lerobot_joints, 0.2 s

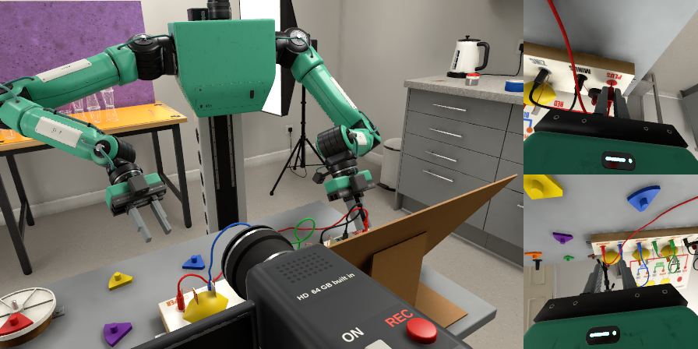R joints 60 66 -80 111 37 -33 46, 649 -295 126, 73 31 -61, -39 92 0, 32. L joints 38 24 -46 98 16 -86 54, 684 169 61, 56 9 -82, -18 98 -2, 11. Torso joints 613. Camera 1319 -284 507, -88 28 -38, 32 95 -3
{"right_j1.pos": 60.5, "right_j2.pos": 65.8, "right_j3.pos": -80.3, "right_j4.pos": 111.4, "right_j5.pos": 36.8, "right_j6.pos": -33.3, "right_j7.pos": 45.5, "right_grip.pos": 30, "left_j1.pos": 38.1, "left_j2.pos": 24.5, "left_j3.pos": -45.5, "left_j4.pos": 97.5, "left_j5.pos": 16.0, "left_j6.pos": -86.2, "left_j7.pos": 54.3, "left_grip.pos": 10, "t1.pos": 612.9}

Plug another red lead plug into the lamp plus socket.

{"right_j1.pos": 60.5, "right_j2.pos": 65.7, "right_j3.pos": -80.3, "right_j4.pos": 111.3, "right_j5.pos": 36.9, "right_j6.pos": -33.3, "right_j7.pos": 45.5, "right_grip.pos": 30, "left_j1.pos": 37.7, "left_j2.pos": 24.4, "left_j3.pos": -45.7, "left_j4.pos": 97.0, "left_j5.pos": 15.7, "left_j6.pos": -85.5, "left_j7.pos": 54.4, "left_grip.pos": 0, "t1.pos": 612.9}
